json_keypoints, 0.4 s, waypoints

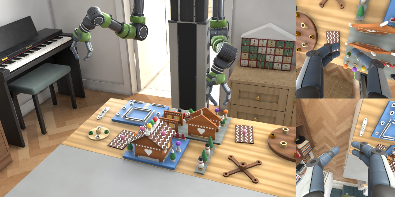R 500 -407 322, 19 -8 -98, -23 96 -13, 29, tips 0 -24 145, 12 23 146, -12 23 146. L 508 347 174, 22 27 -94, 10 -96 -25, 27, tips 0 23 145, 12 -21 146, -12 -21 146. Base. Camera 1863 635 951, -79 -39 -48, -41 91 -7
{"right": {"points": [476.8, -396.7, 439.2, 505.5, -430.5, 325.0, 494.1, -382.9, 318.7], "thumb": [0.0, -23.9, 145.3], "index": [11.5, 22.5, 146.1], "middle": [-11.5, 22.5, 146.1]}, "left": {"points": [481.0, 315.0, 286.5, 510.2, 324.8, 168.1, 505.7, 370.1, 180.1], "thumb": [0.0, 22.8, 145.5], "index": [11.5, -21.4, 146.1], "middle": [-11.5, -21.4, 146.1]}, "base": [0.0, 0.0, 0.000]}

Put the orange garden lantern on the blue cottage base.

{"right": {"points": [476.8, -396.7, 439.3, 505.5, -430.7, 325.1, 493.9, -382.7, 318.7], "thumb": [0.0, -24.2, 145.4], "index": [11.5, 22.8, 146.1], "middle": [-11.5, 22.8, 146.1]}, "left": {"points": [423.4, 338.7, 243.1, 441.4, 331.6, 122.3, 418.7, 373.2, 125.8], "thumb": [0.0, 23.1, 145.5], "index": [11.5, -21.8, 146.2], "middle": [-11.5, -21.8, 146.2]}}
